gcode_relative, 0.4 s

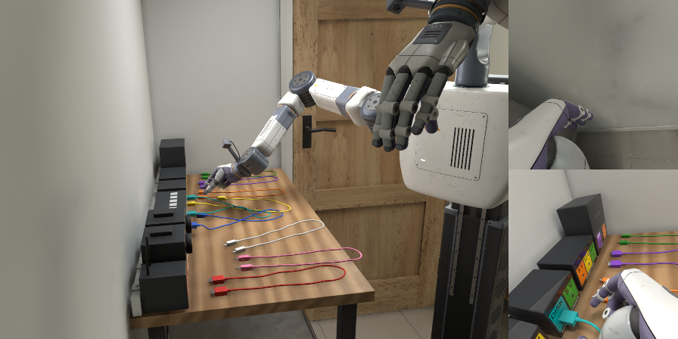R 351 -722 65, 64 -39 -66, -52 -86 0, 26, tips 15 19 124, 15 75 125, 7 44 74, -10 40 65, -21 39 59. L 601 170 433, 0 0 -100, -100 0 0, 96, tips 15 12 123, 21 -106 124, 4 -106 125, -13 -107 122, -28 -104 102. Base. Camera 1104 463 551, -61 -74 -29, -77 64 -2

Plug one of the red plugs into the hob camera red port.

T1 G91 G1 X39.3 Y82.2 Z7.1 A1.0 B1.7 C0.3 S25.3
